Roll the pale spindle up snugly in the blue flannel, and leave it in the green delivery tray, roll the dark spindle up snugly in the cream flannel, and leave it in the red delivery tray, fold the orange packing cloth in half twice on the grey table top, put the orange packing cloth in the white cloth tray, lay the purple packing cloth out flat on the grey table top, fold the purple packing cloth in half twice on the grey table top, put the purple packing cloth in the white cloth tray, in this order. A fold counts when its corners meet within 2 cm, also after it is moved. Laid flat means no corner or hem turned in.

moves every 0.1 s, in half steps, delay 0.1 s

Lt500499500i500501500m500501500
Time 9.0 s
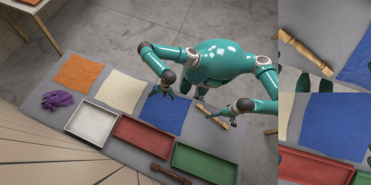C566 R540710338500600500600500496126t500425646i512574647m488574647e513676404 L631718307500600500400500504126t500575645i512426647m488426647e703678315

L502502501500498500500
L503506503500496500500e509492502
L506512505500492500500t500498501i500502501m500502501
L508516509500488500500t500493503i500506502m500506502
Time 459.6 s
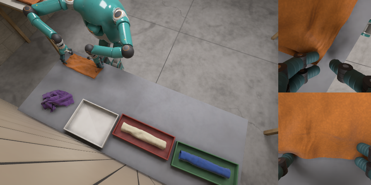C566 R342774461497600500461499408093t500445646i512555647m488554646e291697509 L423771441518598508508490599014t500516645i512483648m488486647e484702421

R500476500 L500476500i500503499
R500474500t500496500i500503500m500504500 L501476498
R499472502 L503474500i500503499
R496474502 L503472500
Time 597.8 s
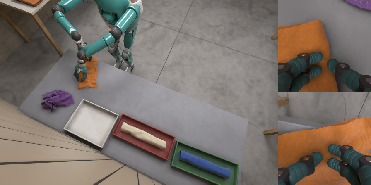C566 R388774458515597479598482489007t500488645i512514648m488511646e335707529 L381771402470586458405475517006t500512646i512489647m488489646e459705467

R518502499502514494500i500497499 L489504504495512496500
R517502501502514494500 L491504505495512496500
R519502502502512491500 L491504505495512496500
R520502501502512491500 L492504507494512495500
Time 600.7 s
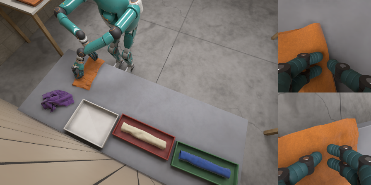C566 R402771457525593475583466456006t500487645i512511647m488511646e339710526 L373771409464582455416492554006t500512646i512489647m488489647e459704467

R491500492499488504500
R491500492498486506500
R489500494498486506500
R491500495497488503500
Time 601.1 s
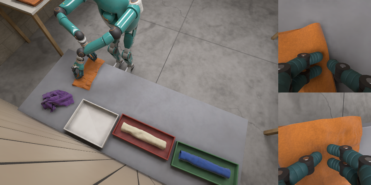C566 R400770455524594476588469465006t500487645i512511647m488511646e339710526 L373771409464582455416492554006t500512646i512489647m488489647e459704467

R489502494497488503500
R488502493499488504500 Lm500500501
R491502492498488506500
R492502494498488506500
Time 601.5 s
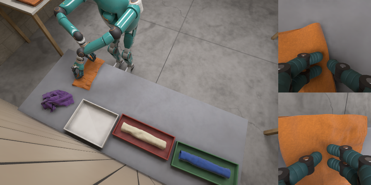C566 R398770454523595477592471473006t500487645i512511647m488511646e339709526 L373771409464582455416492554006t500512646i512489647m488489647e459704467

R491500492498486506500
R491500492497486503500 Lm500499500
R492504494497490503500
R491508495497492503500
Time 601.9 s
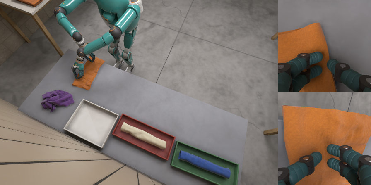C566 R396771453523595478595473483006t500487645i512511647m488511646e340709525 L373771409464582455416492554006t500512646i512489647m488489647e459704467

R494508495
R495510496
R497512497
R497512497
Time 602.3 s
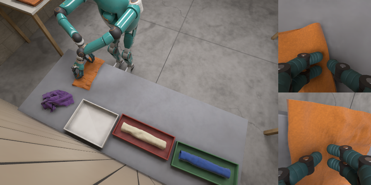C566 R395773452522595478596474486006t500487645i512511647m488511646e340710525 L373771409464582455416492554006t500512646i512489647m488489647e459704467

R498508499
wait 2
L499506502
hold
R500504500
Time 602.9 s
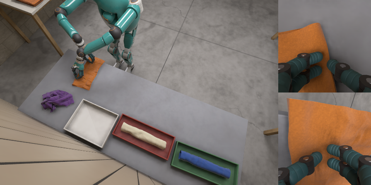C566 R394774452522595477596474486006t500488645i512511647m488511646e340710525 L373771409464582455416492554006t500512646i512489647m488489646e459704467

R501504498
R501504498 L500506503
Rt500500501
Lm500500501
R500504500
hold
Rt500498501 L499506502
hold
Rt500497501
hold
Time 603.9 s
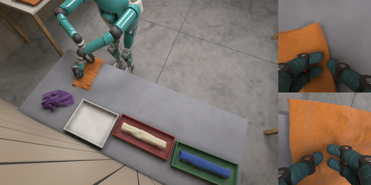C566 R395774451522595477596474486005t500489645i512511647m488511646e340711525 L373771409464582455416492554006t500512646i512489647m488489647e459704467

Lm500499500
Rt500497501
L499506504
R502506501t500497501
R503504503 L499506504
R503504505t500497501 L501506506
R503506505t500497501 L499506507
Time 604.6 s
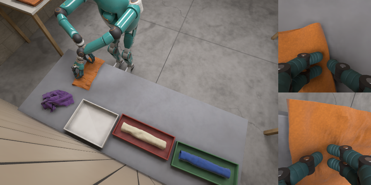C566 R395774452522595477596474486005t500488645i512511647m488511646e340711525 L373771409464582455416492554006t500512646i512489647m488489646e459704467

R502506507 L499506507
R504506508t500497501 L499508507
R504506508 L499508507m500499501
R505506507 L499508507
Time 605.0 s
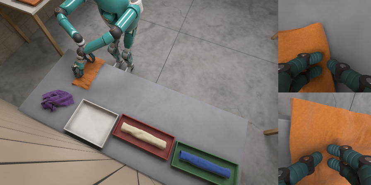C566 R396774453522595477596474486006t500488645i512511647m488511646e340711526 L373771411463582455416492554006t500512646i512489647m488489646e460703466

R503506505 L501508508
R503506505
R503506505 L501508506
hold
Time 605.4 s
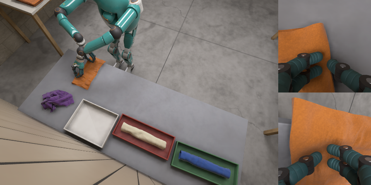C566 R396774454522595477596474486006t500487645i512511647m488511646e339711526 L373771412463582455416492554006t500512646i512489647m488489646e460703466

R502506504503500500500
Rt500498501
hold
hold
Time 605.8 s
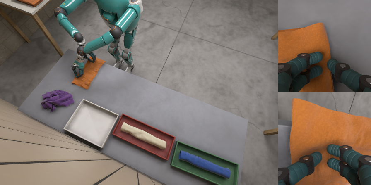C566 R396774454522595478596475485006t500488645i512511647m488511646e339711526 L373771412463582455416492554006t500512646i512489647m488489646e460703466

R500496503 L502498504
R497484503 L504488508m500498501
R496468502 L505470509
R492456504497498500500t500499500i500501500m500502500 L507456513t500502500i500498500m500498500
R487454507490494502500t500500499 L516452513497504503500
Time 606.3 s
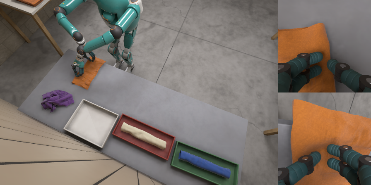C566 R396771455522595478596475485008t500486646i512511647m488511646e339709526 L373768414464582456416492554006t500512646i512489647m488488647e462700465

R483456512482490506500t500499499i500503500m500503500 L526456513496510505500t500503500i500497500m500498499
R479458514477488507500 L539460509495512503500
R475460516477486507500t500497500i500504500m500503500 L549462506493510505500t500503500i500496500m500497500
R468464518478486505500m500503500 L560464502493510505500i500497500
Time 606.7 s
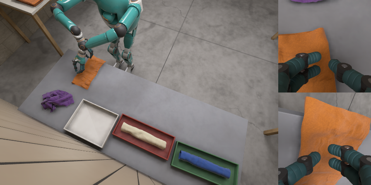C566 R392761456520593468597477494011t500485645i512513647m488514646e333704531 L378758416459580455419492559011t500515646i512487647m488486646e472692461

R468466518478486505500t500496500i500504500m500504500 L565466499493512505500t500504500i500496500m500496500
R466468519478486505500 L569468497493512505500
R466470519477488507500t500497500i500503500m500504500 L571468498495512503500t500503500i500497500m500496500
R466470519477488507500t500498500 L571470501495510503500t500502500
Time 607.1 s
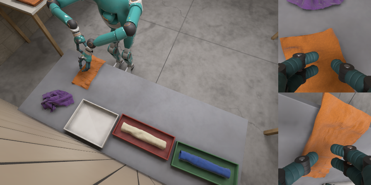C566 R386753460520587455598481508019t500481645i512517647m488517646e324701541 L392750416452575454425492565019t500519646i512483647m488483646e490686458

R468468518477486507500t500497500i500503500m500503500 L569470504493510505500t500503500i500497500m500497500e583478505
R470470515478486508500e475482550 L565472509493512505500e579478510
R474470513478488511500t500497500i500504500m500503500e480480543 L560472512493512505500t500503500i500496500m500497500e576482515
R474470510479488514500 L557474515492512507500e576484518
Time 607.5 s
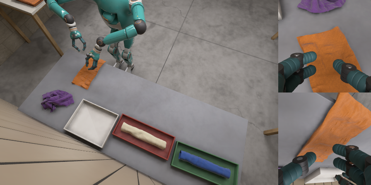C566 R379747463521580444597488519024t500479646i512520647m488520646e318698553 L405744417447572454430493571024t500521646i512480647m488480647e508681459

R474472507479490516500t500497500i500504500m500503500 L556476520492514507500t500503500i500496500m500497500e572492519
R473472504479490516500i500502500 L556476522492514507500i500498500e575492525
R475474503477490515500t500497500i500503500m500503500 L558478526493514505500t500504500i500497500m500497500
R473472501477490515500 L557476528491512505500m500497500
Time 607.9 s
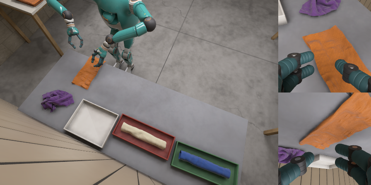C566 R374740465518573434596503528031t500476646i512524647m488523647e315695561 L417738421440566456437495578031t500524646i512476647m488477647e524679463

R473474501479490516500t500497500i500503500m500503500 L557478531492512507500t500503500i500497500m500497500
R477476500480490515500 L550480530493512505500
R481480498483492512500t500498500m500502500 L544484528493510505500i500498500m500498500
R484486497487494510500 L532490521495508503500t500501500
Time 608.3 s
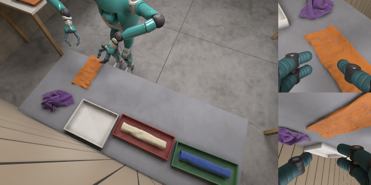C566 R368734465515563424592519534037t500473646i512527647m488526647e313693568 L429733427433561457445497583037t500528646i512473647m488474647e540678471

R488490498491496508500 L523492513497506503500
L512496507
hold
hold
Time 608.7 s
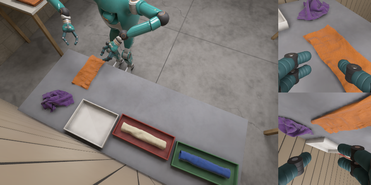C566 R365731464514558419589528536039t500471646i512527647m488528647e312693571 L436731432429557459449499586040t500529646i512472647m488472647e546677476

hold
R500500500
B499501500
B491505500
B479511499
B468517499
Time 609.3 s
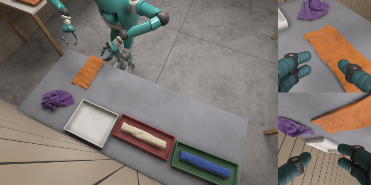C566 R366731465515558420589527536039t500471646i512527647m488528647e314693572 L436731432429558459449499586040t500529646i512472647m488472647e547677477

B465519499
B471515499
B486507500
hold
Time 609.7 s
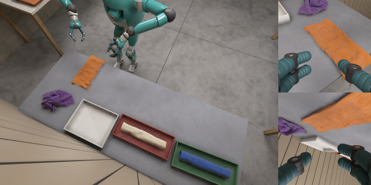C566 R379730475514557419589528535039t500471646i512527647m488528647e326693581 L450730442429557459450499586040t500529646i512472647m488472647e559677485

hold
hold
hold
hold
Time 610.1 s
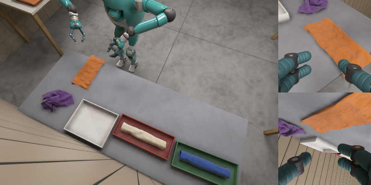C566 R378731474514558420589528536039t500471646i512527647m488528647e326693581 L449731441429558460450499586040t500529646i512472647m488472647e559677486

hold
hold
hold
L497502507505500504500
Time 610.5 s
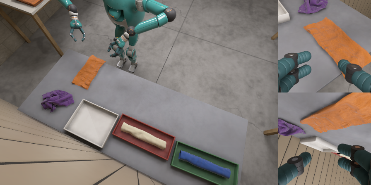C566 R378731475514558420589528536039t500471646i512527647m488528647e326693581 L449731442429558459450499586040t500529646i512472647m488472647e559677486

L488506518514500508500
L478512531526498513500
L468514543536498519500
L459516557547496525500
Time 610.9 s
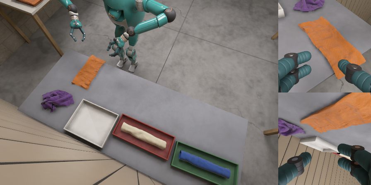C566 R378731475514558420589528536039t500471646i512527647m488528647e326693581 L447732445426557465449487585040t500529646i512472647m488472647e559678485

L456516567559494529500
L451512576572492532500e478514482
L450506581582490533500e477514481
L448498584592488533500e475522480
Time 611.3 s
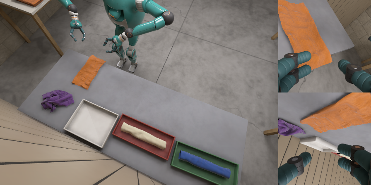C566 R378731475514558420589528536039t500471646i512527647m488528647e326693581 L438735458417553482452450572040t500529646i512472647m488472647e555681482

L450492581603484535500e475530480
Re502502501 L454484573610482535500e474536479
L457480563619480534500e474542479
L463474549626478532500e474546481
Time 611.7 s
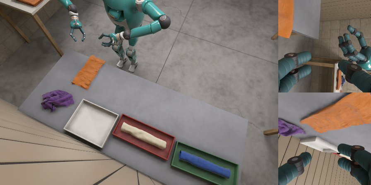C566 R378731475514558420589528536039t500471646i512528647m488528647e326693581 L426733477405530505470405503040t500529646i512472647m488472647e550687477

L469474529629476532500e473546483
L476484511631476532500e474554484
L484494495633474530500e476558488
L494504479631472529500e478558492
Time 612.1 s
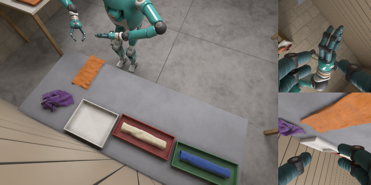C566 R378731475514558420589528536039t500471646i512527647m488528647e326693581 L418728484400500502498441419040t500529646i512472647m488472647e544698473

L500520469627470531500e479558494
L509538463623468530500e478560498
L517550463615466529500e482556501
L523566465608464528500e482558503
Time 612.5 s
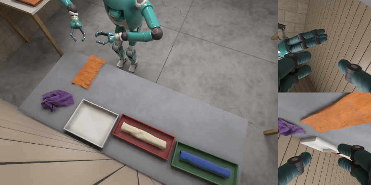C566 R378731475514558420589528536039t500471646i512527647m488528647e326693581 L418731478404488473522533408040t500529646i512472647m488472647e540710472

L528572471600462526500e482554506
L534576481589462523500e485550509
L537576489579462520500e487546510
L538572495566464517500e490542510
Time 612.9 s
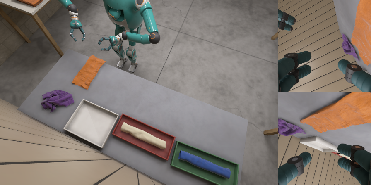C566 R378731475514558420589528536039t500471646i512527647m488528647e326693581 L425747471418502443527589464040t500529646i512472647m488472647e536722473

L536564500556466514500e490538510
L532558505547470512500e491532511
L528546507537476509500e492524509
L521536506526482506500e495518506
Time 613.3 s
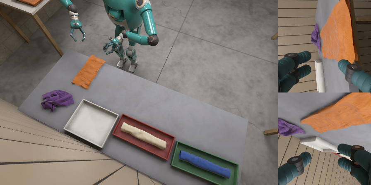C566 R378731475514558420589528536039t500471646i512527647m488528647e326693581 L433762470432522430518598512040t500529646i512472647m488472647e535730476

L513524506517486504500e495514503
L507510503509492502500
hold
hold
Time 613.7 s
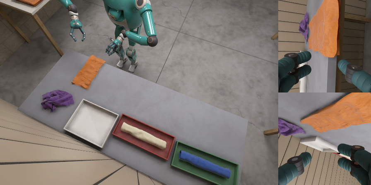C566 R378731475514558419589528536039t500471646i512527647m488528647e326693581 L436767471439529427513595528040t500529646i512472647m488472647e534733477

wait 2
R504502501500498500500
R510504503500494500500
R519508505500490500500
R527510509500484500500
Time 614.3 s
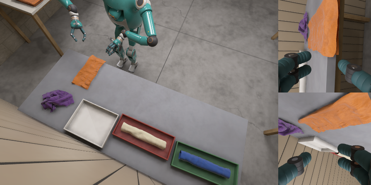C566 R379731475516558420589528537039t500471646i512528647m488528647e326693581 L436768471439530426513595528040t500529646i512472647m488472647e534733477

R537512512500478500500
R543514514500476500500
R551514516498472499500
R556514520496468499500
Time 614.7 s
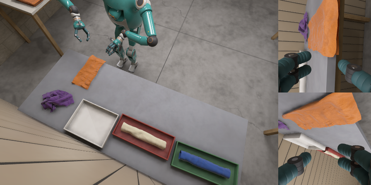C566 R389734478529558424581528552039t500471646i512527647m488528647e326694581 L436767471439530426513595528040t500529646i512472647m488472647e534733477

R561510523494466498500e498514499
R564506526491464495500e501516496
R567502526488462493500e499516494
R567498528482464491500e501516496
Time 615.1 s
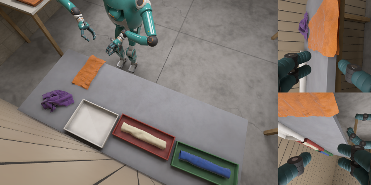C566 R403736483550553431566529570039t500471646i512527647m488528647e326696580 L436767471439530426513595528040t500529646i512472647m488472647e534732477

R564490529478466490500e501514496
R560484528474470487500
R555484524473474486500
R549474519467480486500
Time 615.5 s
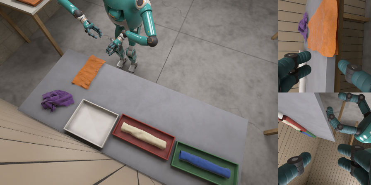C566 R417733489569537438551537578039t500471646i512527647m488528647e326700579 L436768472439530427513595528040t500529646i512472647m488472647e534733477

R540472514466486485500
R530470511466492485500e502516494
R519470505464500487500e502514494
R510472498463508488500e504522495
